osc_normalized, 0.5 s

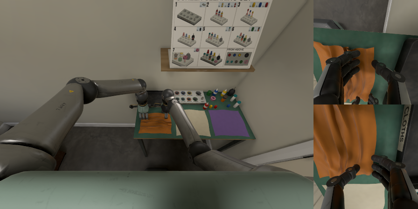R 572 -68 31, 0 0 -100, 100 -1 0, 28, tips 0 -23 145, 23 22 147, 0 22 146, -23 22 146. L 568 95 31, -2 0 -100, 100 -1 -2, 27, tips 0 23 145, 23 -22 146, 0 -22 146, -23 -22 146. Base. Head 0 54. Camera 129 0 786, 58 0 -81, 0 -100 0

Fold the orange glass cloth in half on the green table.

[0.018, -0.001, -0.080, 0.000, 0.000, 0.000, 0.55, 0.000, 0.000, 0.000, 0.000, 0.000, 0.000, 0.000, 0.000, 0.000, 0.000, 0.000, 0.000, 0.019, 0.001, -0.084, 0.000, 0.000, 0.000, 0.55, 0.000, 0.000, 0.000, 0.000, 0.000, 0.000, 0.000, 0.000, 0.000, 0.000, 0.000, 0.000, 0.000, 0.000, 0.000, 0.000, 0.000]
